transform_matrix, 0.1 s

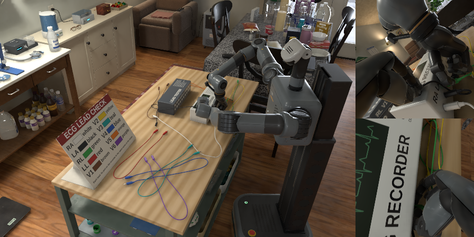R 379 -314 32, 39 31 -87, -67 -55 -50, 0, tips 12 38 106, 25 55 109, 6 45 64, -14 43 56. L 444 -271 98, -2 -53 -85, 2 85 -53, 0, tips 15 -48 121, 24 -53 126, 6 -52 125, -13 -48 121. Base. Camera 564 1322 1129, 2 -82 -57, -100 -2 0
right matrix: 0.627 -0.674 0.390 0.379 -0.779 -0.545 0.310 -0.314 0.004 -0.498 -0.867 0.032; gripper: 0.000; thumb: 0.012 0.038 0.106; index: 0.025 0.055 0.109; middle: 0.006 0.045 0.064; ring: -0.014 0.043 0.056
left matrix: -1.000 0.021 -0.022 0.444 0.029 0.848 -0.529 -0.271 0.008 -0.530 -0.848 0.098; gripper: 0.000; thumb: 0.015 -0.048 0.121; index: 0.024 -0.053 0.126; middle: 0.006 -0.052 0.125; ring: -0.013 -0.048 0.121
base: 0.000 0.000 0.000

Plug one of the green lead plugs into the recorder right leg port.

right matrix: 0.627 -0.670 0.398 0.384 -0.779 -0.550 0.303 -0.316 0.016 -0.499 -0.866 0.032; thumb: 0.020 0.053 0.098; index: 0.024 0.038 0.097; ring: -0.014 0.043 0.057
left matrix: -0.999 0.017 -0.031 0.444 0.031 0.858 -0.513 -0.272 0.018 -0.513 -0.858 0.083; thumb: 0.018 -0.047 0.122; index: 0.023 -0.045 0.123; middle: 0.006 -0.048 0.123
